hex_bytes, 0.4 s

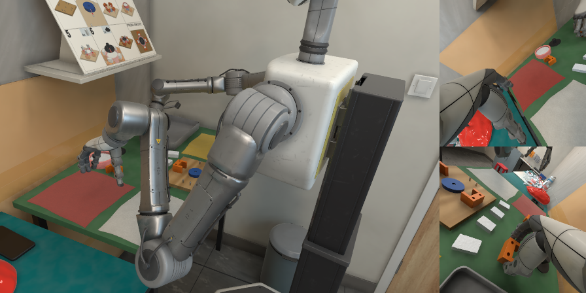R -235 646 1221, 0 100 0, -30 0 -95, 47, tips 13 18 134, 26 81 135, 7 81 135, -11 46 61. L -273 500 742, 0 100 0, 87 0 -50, 104, tips 9 10 133, 25 -112 135, 6 -113 135, -11 -113 131. Base. Camera 696, 5 46 89, 100 -10 0

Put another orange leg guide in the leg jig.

95B8F067280B7F4A6BB10800800800800800800800800800800800800800800800800800800000800800800800800800800800800800800800800800800
